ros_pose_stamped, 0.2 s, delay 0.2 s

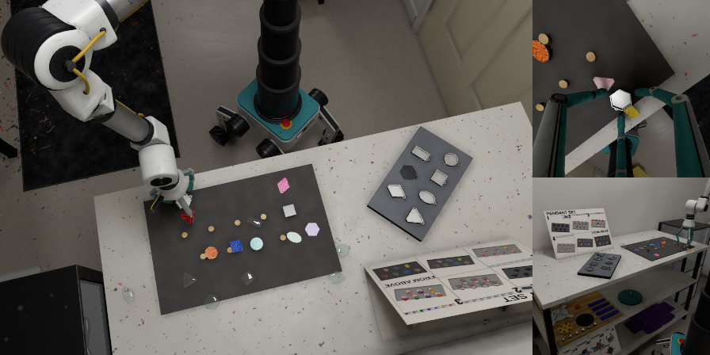R 145 -581 23, 0 0 -100, -96 27 0, 60, tips 0 -37 200, 31 18 199, -32 18 199. Base. Camera 544 -661 1242, -21 22 -95, 74 67 -1
pose: {position: {x: 0.1452, y: -0.5814, z: 0.0229}, orientation: {x: 0.605, y: -0.796, z: -0.002, w: 0.000}}
gripper: {position: 0.0600}
thumb: {thumb_x: 0.0000, thumb_y: -0.0366, thumb_z: 0.1998}
index: {index_x: 0.0311, index_y: 0.0185, index_z: 0.1994}
middle: {middle_x: -0.0316, middle_y: 0.0182, middle_z: 0.1992}
base: {forward: 0.0000, left: 0.0000, turn_left: 0.000}

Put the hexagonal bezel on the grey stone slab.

pose: {position: {x: 0.1455, y: -0.5815, z: 0.0209}, orientation: {x: 0.606, y: -0.796, z: -0.002, w: 0.000}}
gripper: {position: 0.0527}
thumb: {thumb_x: 0.0000, thumb_y: -0.0306, thumb_z: 0.1998}
index: {index_x: 0.0266, index_y: 0.0155, index_z: 0.1994}
middle: {middle_x: -0.0271, middle_y: 0.0157, middle_z: 0.1992}
base: {forward: 0.0000, left: 0.0002, turn_left: 0.000}
